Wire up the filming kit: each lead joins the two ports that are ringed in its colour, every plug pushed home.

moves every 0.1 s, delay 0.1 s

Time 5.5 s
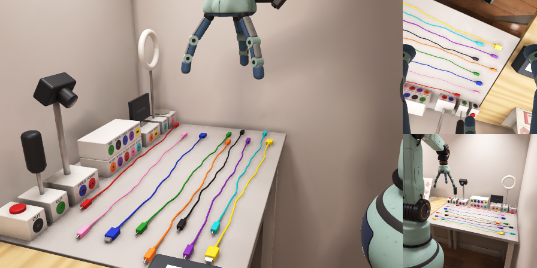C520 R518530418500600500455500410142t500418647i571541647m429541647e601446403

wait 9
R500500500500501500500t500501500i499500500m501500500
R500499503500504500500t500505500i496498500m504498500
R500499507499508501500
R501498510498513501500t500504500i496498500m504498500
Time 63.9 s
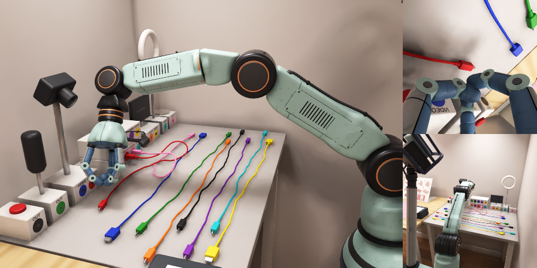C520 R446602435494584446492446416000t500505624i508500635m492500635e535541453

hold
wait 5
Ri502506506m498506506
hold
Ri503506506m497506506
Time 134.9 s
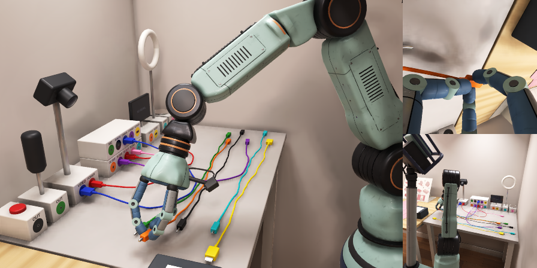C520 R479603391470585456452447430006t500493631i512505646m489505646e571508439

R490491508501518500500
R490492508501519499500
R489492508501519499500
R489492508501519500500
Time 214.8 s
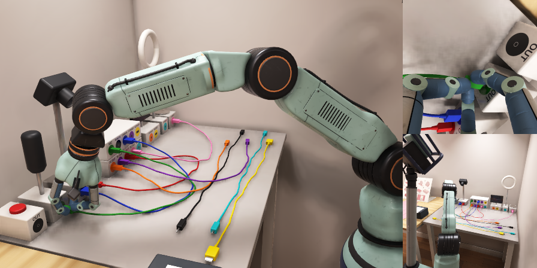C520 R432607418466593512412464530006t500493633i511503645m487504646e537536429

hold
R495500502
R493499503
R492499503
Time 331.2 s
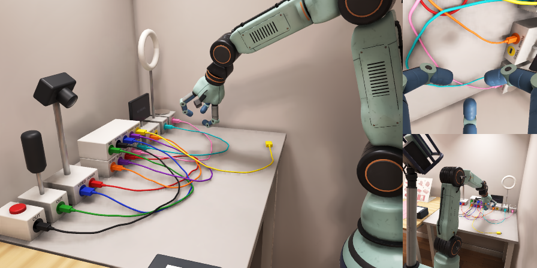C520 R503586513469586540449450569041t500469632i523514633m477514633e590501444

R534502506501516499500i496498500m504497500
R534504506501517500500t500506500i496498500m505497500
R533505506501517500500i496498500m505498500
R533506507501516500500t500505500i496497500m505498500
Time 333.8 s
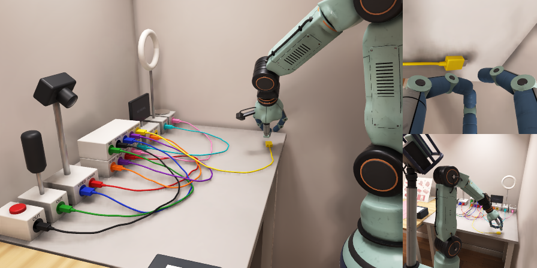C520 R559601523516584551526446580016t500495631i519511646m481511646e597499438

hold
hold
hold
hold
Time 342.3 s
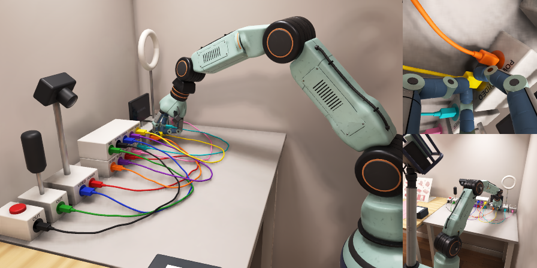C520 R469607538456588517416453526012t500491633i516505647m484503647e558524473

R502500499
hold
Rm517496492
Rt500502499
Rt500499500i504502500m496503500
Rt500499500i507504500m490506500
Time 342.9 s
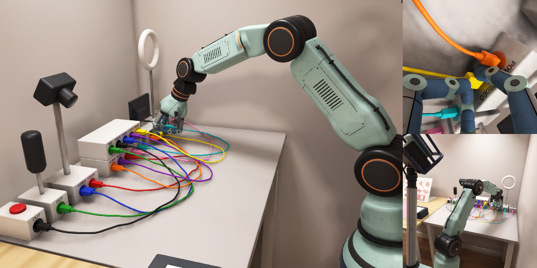C520 R469607537456588517416453526011t500493632i516506648m484504647e559523473

Rt500499500i509505500m489506499
Rt500501500i506504500m491505500
Rt500501500i500501500m500502500
Ri496500500m505500500
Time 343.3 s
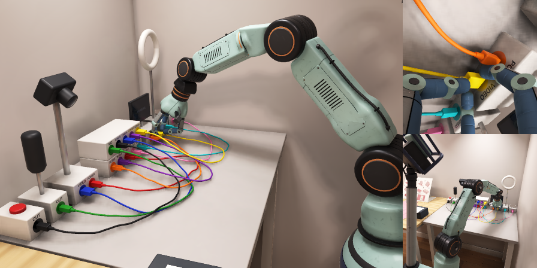C520 R469607537456588517416453526024t500492632i522510647m474510647e559523473

Ri493499500m506499500
Ri496499500
Ri500500499m502500500
Ri502501499
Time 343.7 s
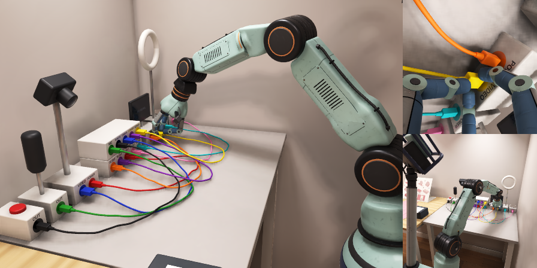C520 R469607537456588517416453526018t500493632i518510647m479510647e559523473

hold
hold
R507491498m500501500
R513482496
R516478495
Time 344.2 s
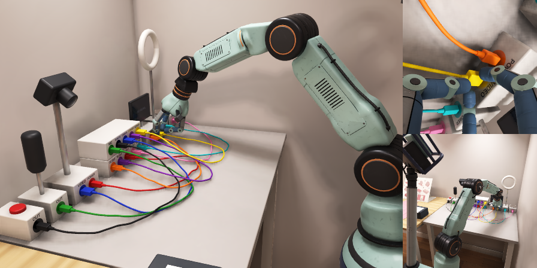C520 R471604537456588517416453526019t500493632i520511646m480511647e560522472

R515481495500500499500
R509489497
R503496499
hold
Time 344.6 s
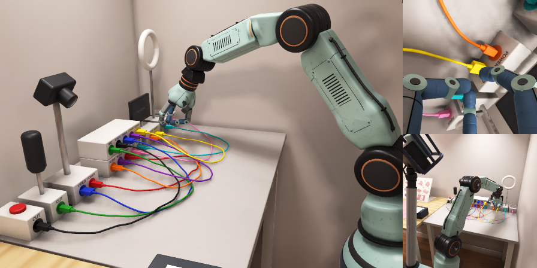C520 R476598535456588517416453526019t500493632i520511646m480511647e565517468

hold
R506495494t500484505i511506497m490506496
R513489486499500499500t500469507i514508494m486508494
R520482477
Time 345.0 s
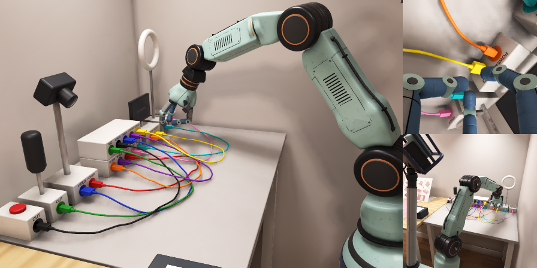C520 R478596533456588517416453527031t500484635i524513645m476513645e566516467

R525478471499500498500t500484503i507505498
R528476468498499498500t500501500i498499500m503499500
R528476468498499497500t500499500i500500498m500500498
R528476468498500497500t500503500i494496497m506497498
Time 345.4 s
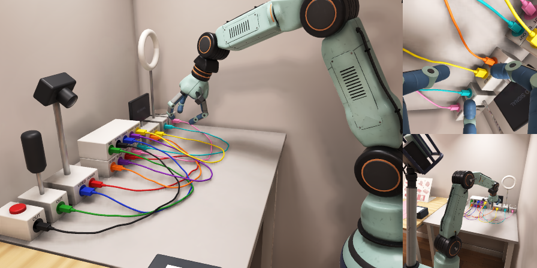C520 R489587521458590515414456527056t500465640i531518641m469518641e576508457

R527476467498500497500t500507498i488493494m512493494
R528476467498500497500t500498500i503502500m497501500
R528476468
R528475468498500498500
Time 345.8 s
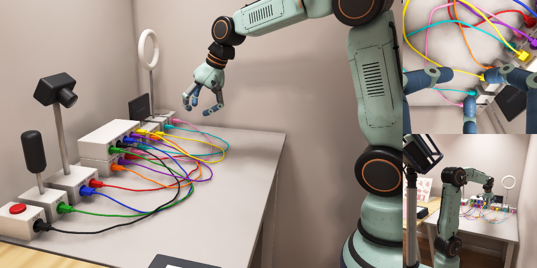C520 R501576507461591514413459528048t500466639i527515638m473515639e589501446

R526477470498500497500
R521482476498499497500m499501500
R514488483
R506495492
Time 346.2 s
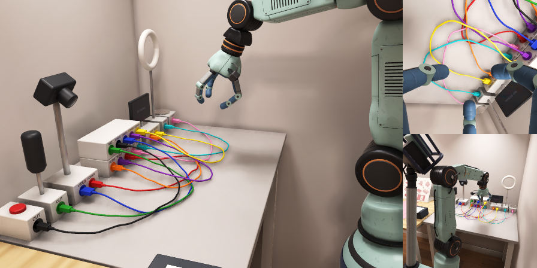C520 R511567495464592512412462528059t500462640i533519640m467518640e601499436

hold
R500500501
hold
hold
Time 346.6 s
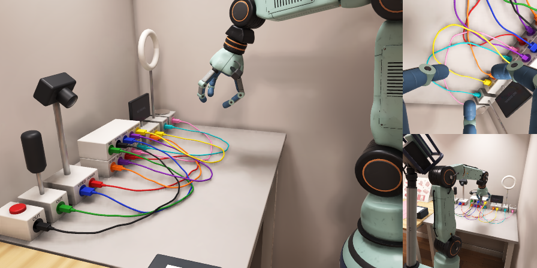C520 R512567494464593511412462528060t500462640i533519640m467519640e603498434

hold
hold
hold
hold
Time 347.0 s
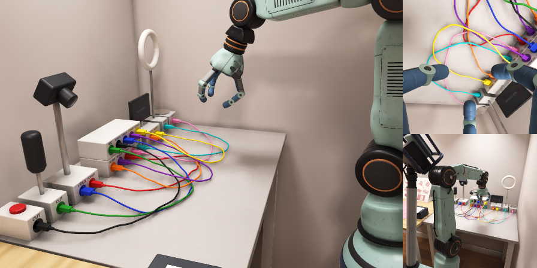C520 R512567494464593511412462528060t500462640i533519640m467519640e603498434

hold
hold
hold
hold
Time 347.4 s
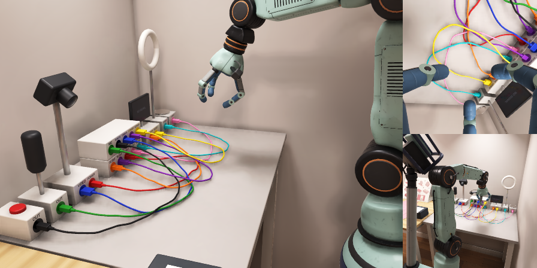C520 R512567494464593511412462528060t500462640i533519640m467519640e603498434

done
